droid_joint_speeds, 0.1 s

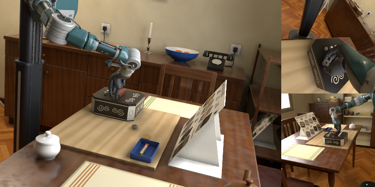R joints 67 32 -89 73 110 -82 -106, 483 -87 877, 0 -1 -100, -78 63 -1, 16, tips 13 29 124, 24 61 125, 6 59 125, -9 40 62, -20 39 56. Torso joints 787. Base. Camera 1114 -1374 1321, -35 89 -28, 91 40 13

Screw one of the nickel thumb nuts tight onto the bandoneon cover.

[-0.21, 0.60, 0.11, 0.78, -0.31, 1.34, 1.96, 0.99, 0.000, 0.000, 0.000, 0.000, 0.000, 0.000, 0.000, 0.000, 0.000, 0.000, 0.000, -0.009, 0.000, 0.000, 0.000, -0.003, 0.000, 0.000, 0.00]
